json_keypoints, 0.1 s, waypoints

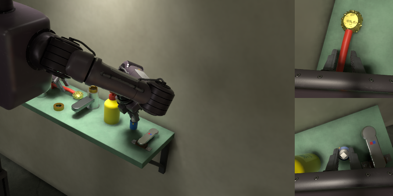R 484 -227 73, 40 -10 -91, -24 -97 0, 21. L 515 211 37, 36 -22 -91, -92 -23 -31, 30. Base. Camera -604 -906 971, 74 42 -53, 55 -83 9
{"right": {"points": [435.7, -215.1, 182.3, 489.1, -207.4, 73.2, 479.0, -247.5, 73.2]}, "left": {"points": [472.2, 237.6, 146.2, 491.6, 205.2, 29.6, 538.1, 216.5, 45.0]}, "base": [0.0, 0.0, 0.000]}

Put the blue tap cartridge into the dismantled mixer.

{"right": {"points": [436.3, -203.3, 206.9, 488.4, -202.5, 97.7, 479.9, -232.0, 97.7]}, "left": {"points": [460.1, 229.1, 157.8, 467.6, 195.7, 35.3, 541.1, 228.9, 59.7]}, "base": [0.1, 0.4, 0.001]}
